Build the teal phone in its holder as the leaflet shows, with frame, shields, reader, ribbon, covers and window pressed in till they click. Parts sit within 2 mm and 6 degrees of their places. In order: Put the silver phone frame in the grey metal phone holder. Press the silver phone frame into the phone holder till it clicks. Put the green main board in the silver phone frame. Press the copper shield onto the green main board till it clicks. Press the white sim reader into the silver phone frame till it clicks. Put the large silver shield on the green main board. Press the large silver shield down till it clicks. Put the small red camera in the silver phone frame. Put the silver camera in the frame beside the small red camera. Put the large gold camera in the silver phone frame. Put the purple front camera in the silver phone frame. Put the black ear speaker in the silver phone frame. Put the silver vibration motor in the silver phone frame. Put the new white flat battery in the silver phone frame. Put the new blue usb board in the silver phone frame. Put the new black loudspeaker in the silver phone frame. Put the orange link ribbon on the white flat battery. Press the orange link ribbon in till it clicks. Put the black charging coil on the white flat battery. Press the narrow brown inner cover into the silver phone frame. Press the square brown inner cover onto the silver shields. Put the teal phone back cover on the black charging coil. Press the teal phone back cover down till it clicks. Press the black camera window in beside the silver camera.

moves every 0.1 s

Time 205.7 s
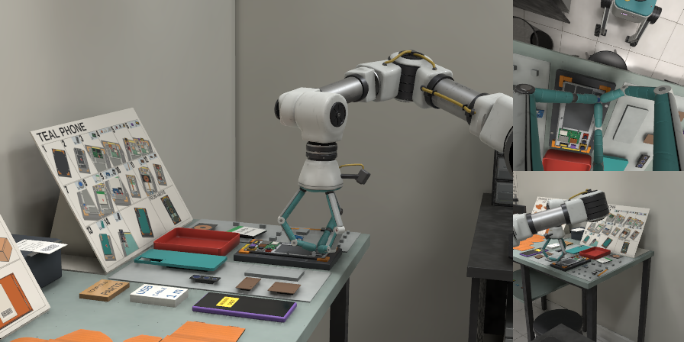C511 R533616626497600499445497417006t500491666i509505667m491505667e589530696

R500503499495500509500
R500504499
R500504499
R500503498
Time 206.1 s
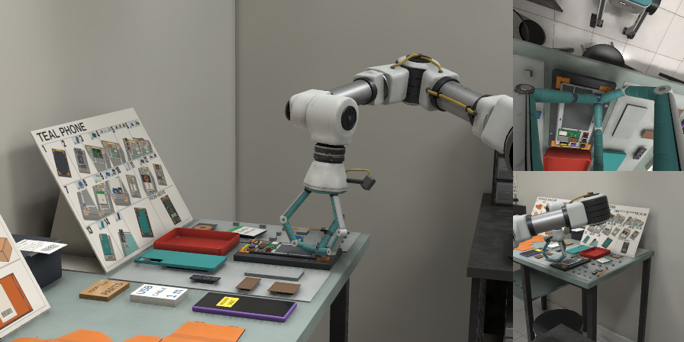C511 R532617626490599495445490417006t500491666i509505667m491505667e593532699

R500502499
R502501500
R504500501
R504500502
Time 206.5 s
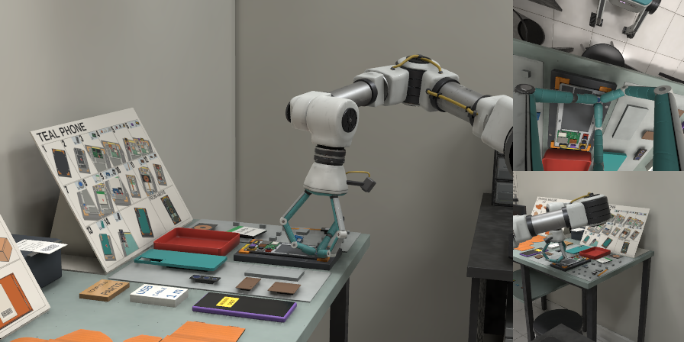C511 R532618626489599494445490417006t500492666i509505667m491505668e594533700

R504500502
R504500500501500499500
R504500498502500498500
R503500498503500495500t500504499m509493494
